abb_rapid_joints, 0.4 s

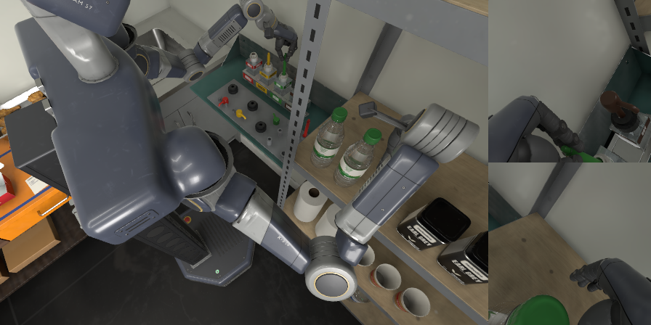R joints 63 69 -42 94 70 -99 -7, 493 -356 1230, 0 0 -100, 94 34 0, 96, tips 15 -12 123, 21 106 124, 4 106 125, -13 107 122, -28 104 102. L joints 26 54 -39 85 37 -86 1, 604 156 1125, 3 -1 -100, -92 38 -3, 1, tips 14 -37 124, 24 -51 126, 6 -56 125, -10 -42 56, -22 -42 51. Torso joints 717. Base. Camera 59 -432 1744, 23 43 -87, 82 -57 -7
T_ROB_R: MoveAbsJ [63.1,69.3,-42.0,94.0,69.7,-99.4,-6.5], vmax, fine, tool0;
T_ROB_R: g_MoveTo 96.0;
T_ROB_R: Set_thumb [14.9,-12.0,123.1];
T_ROB_R: Set_index [21.1,105.6,124.2];
T_ROB_R: Set_middle [3.9,106.3,125.3];
T_ROB_R: Set_ring [-12.6,106.7,121.6];
T_ROB_R: Set_little [-28.1,104.4,102.2];
T_ROB_L: MoveAbsJ [25.9,53.5,-38.9,84.8,37.2,-86.0,1.0], vmax, fine, tool0;
T_ROB_L: g_MoveTo 1.4;
T_ROB_L: Set_thumb [14.3,-36.7,124.5];
T_ROB_L: Set_index [23.8,-50.5,125.8];
T_ROB_L: Set_middle [5.7,-55.6,125.2];
T_ROB_L: Set_ring [-9.7,-42.5,56.0];
T_ROB_L: Set_little [-21.6,-41.9,51.1];
Set_torso [716.8];
Set_base [0.0,0.0,0.0];

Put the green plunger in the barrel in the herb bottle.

T_ROB_L: MoveAbsJ [26.2,52.2,-39.3,84.8,36.6,-84.8,0.5], vmax, fine, tool0;
T_ROB_L: g_MoveTo 0.0;
T_ROB_L: Set_thumb [16.3,-48.5,120.6];
T_ROB_L: Set_index [22.0,-44.7,123.9];
T_ROB_L: Set_middle [5.5,-49.0,122.3];
T_ROB_L: Set_ring [-9.8,-42.7,55.7];
T_ROB_L: Set_little [-21.3,-41.9,51.1];
Set_base [0.1,-0.1,0.0];
